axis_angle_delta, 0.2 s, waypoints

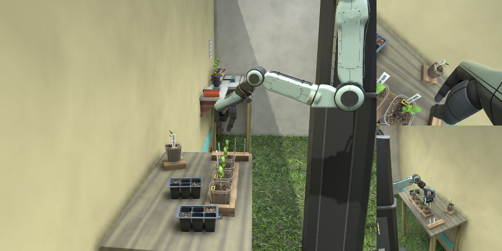R 129 -426 206, -20 -9 -98, 24 -97 4, 0, tips 19 42 149, 21 70 150, 8 53 89, -14 49 79. Base. Camera 1457 215 633, -82 -51 -27, -52 85 -3

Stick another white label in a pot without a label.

position: -9.8 -1.3 -2.0; rotation: -0.74 -0.12 -0.67 2.1; gripper: 0.0; thumb: 0.0 0.0 0.0; index: 0.0 0.0 0.0; middle: 0.0 0.0 0.0; ring: 0.0 0.0 0.0
base: 0.0 0.0 0.0
